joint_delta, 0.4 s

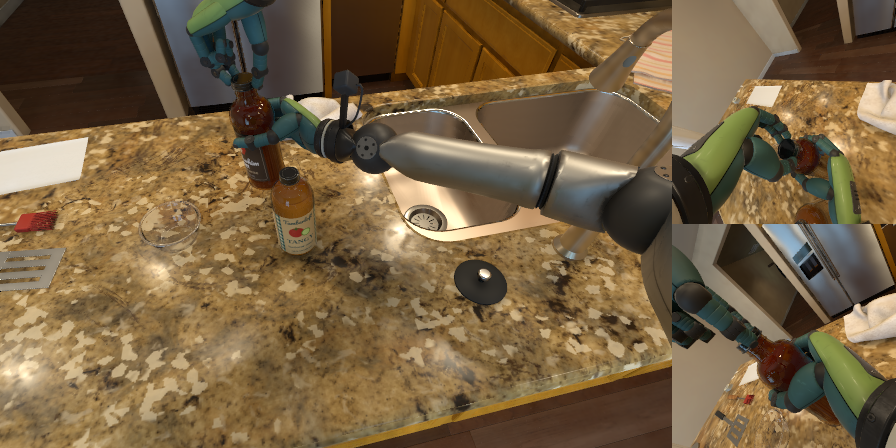R joints 76 24 -91 84 114 1 49, 620 135 167, -14 98 -15, 99 14 0, 45, tips 14 12 123, 20 72 125, 4 72 125, -13 76 121, -28 82 109. L joints 117 15 -109 76 85 -103 117, 621 115 254, 1 -1 -100, -46 -89 0, 29, tips 16 -25 124, 24 -68 125, 7 -69 125, -10 -40 62, -21 -39 56. Head -2 50. Camera 127 -2 517, 64 -2 -77, -3 -100 0

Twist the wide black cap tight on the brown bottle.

R506501495501502501501485t502533495i501481496m501489496r501493498l501497500 L514634523659430728168484t503465486i498517494m499518492r500500497l500500497
